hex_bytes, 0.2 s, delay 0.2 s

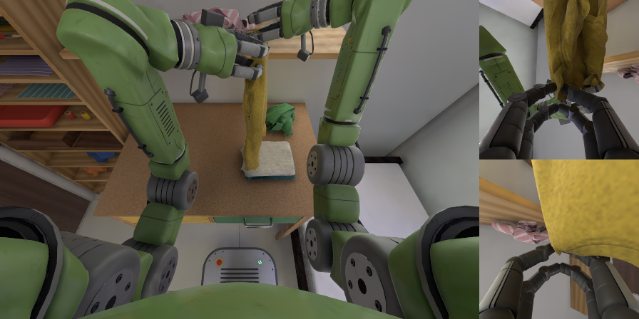R 39 186 518, -76 36 54, -58 0 -81, 1, tips 19 -9 144, 18 8 144, -18 6 143, -18 -4 143. L 35 186 372, 73 37 58, -62 0 78, 1, tips 18 7 146, 18 -10 145, -18 -5 145, -18 5 145. Base. Head 0 57. Camera 1511, 0 84 54, 100 0 0

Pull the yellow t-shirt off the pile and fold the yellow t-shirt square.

800800800800800800FFF800800800800800800800800800800800800800800800800800800FFF800800800800800800800800800800800800800800800800800
